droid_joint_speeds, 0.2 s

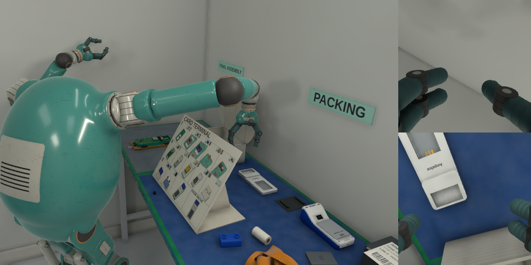R joints 91 107 -84 93 107 -80 -114, 406 -544 161, -1 1 -100, -48 88 2, 87, tips 0 -53 146, 12 51 147, -12 51 147. L joints 48 54 9 129 -154 54 72, 567 279 491, 95 -20 23, -7 61 79, 33, tips 0 26 146, 12 -24 147, -12 -25 147. Torso joints 450. Base. Camera -792 -803 659, 87 34 -35, 37 -93 4

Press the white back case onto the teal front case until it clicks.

[-0.38, 0.01, -0.18, -0.45, 0.16, 0.38, -1.11, 0.31, 0.000, 0.000, 0.000, 0.000, 0.000, 0.000, 0.000, 0.000, 0.000, 0.00, 0.00, 0.00, 0.00, 0.00, 0.00, 0.00, 0.74, 0.000, 0.000, 0.000, 0.000, 0.000, 0.000, 0.000, 0.000, 0.000, 0.000, 0.000, 0.000, 0.00]
